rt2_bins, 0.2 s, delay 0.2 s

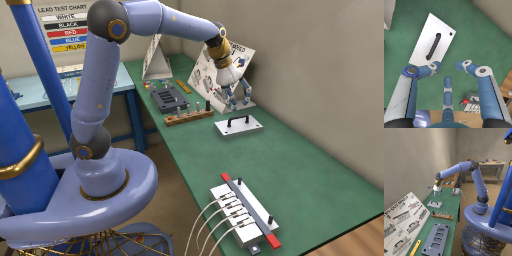R 543 146 141, 33 -8 -94, 17 -98 15, 33, tips 0 -24 147, 21 12 147, -21 12 147. Base. Camera 311 -578 532, 7 83 -55, 99 -11 -4

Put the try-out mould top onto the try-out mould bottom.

0 132 139 118 110 144 123 197 128 128 128 128 128 128 128 128 128 128 128 128
